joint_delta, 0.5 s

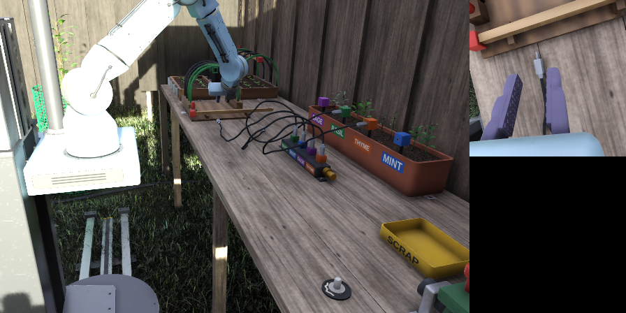R joints -18 42 3 105 62 43 41, 547 308 107, 6 68 -74, 100 -9 0, 28. Torso joints 530. Base. Camera 159 -1092 448, 27 89 -37, 96 -28 3

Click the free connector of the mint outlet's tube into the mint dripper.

R499562519502596462408500 B500500500
